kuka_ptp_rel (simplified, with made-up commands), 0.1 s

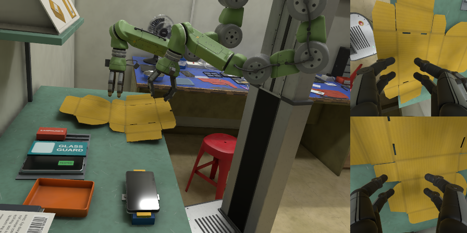R joints 15 -4 56 53 55 -128 -36, 530 -278 911, 7 15 -99, 35 92 16, 79, tips 18 -52 147, 18 42 146, -18 43 147, -18 -42 147. L joints -50 -20 73 57 31 -117 -109, 402 -127 955, 26 -9 -96, 92 -27 27, 39, tips 18 19 146, 18 -37 147, -18 -37 147, -18 19 146. Torso joints 778. Base. Camera 869 925 1336, -44 -82 -38, -90 42 13

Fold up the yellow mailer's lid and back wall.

R: PTP_REL {A1 4.37, A2 0.72, A3 -0.41, A4 -1.34, A5 4.40, A6 1.41, A7 -1.06}
R: GRIP(67.2)
R: SET_thumb({thumb_x 0.0, thumb_y 3.7, thumb_z 0.1})
R: SET_index({index_x 0.0, index_y -1.5, index_z 0.1})
R: SET_middle({middle_x 0.0, middle_y -2.3, middle_z 0.1})
R: SET_ring({ring_x 0.0, ring_y 2.4, ring_z 0.1})
L: PTP_REL {A1 0.88, A2 5.11, A3 -3.98, A4 -4.51, A5 0.42, A6 1.68, A7 -1.43}
L: GRIP(29.8)
L: SET_index({index_x 0.0, index_y 5.4, index_z 0.3})
L: SET_middle({middle_x 0.0, middle_y 5.7, middle_z 0.3})
